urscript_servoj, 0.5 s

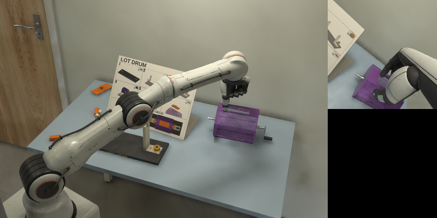R joints 26 59 28 4 79 -71, 839 -263 196, -1 0 -100, 95 30 0, 25, tips 22 34 177, 22 99 179, 8 62 105, -14 57 94, -31 55 84. Torso joints 414. Base. Camera -436 -779 1116, 68 45 -58, 56 -83 1
servoj([0.4571, 1.0375, 0.4859, 0.0784, 1.3781, -1.2392])
rq_move(208)
set_thumb([0.022, 0.034, 0.177])
set_index([0.022, 0.099, 0.179])
set_middle([0.008, 0.062, 0.105])
set_ring([-0.014, 0.057, 0.094])
set_little([-0.031, 0.055, 0.084])
set_torso([0.414])
set_base([0.000, 0.000, 0.0000])

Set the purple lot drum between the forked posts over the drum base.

servoj([0.4579, 1.0279, 0.4987, 0.0812, 1.3755, -1.2406])
set_index([0.022, 0.099, 0.178])
set_middle([0.008, 0.061, 0.105])
set_little([-0.031, 0.056, 0.084])
set_base([0.051, -0.046, 0.0001])
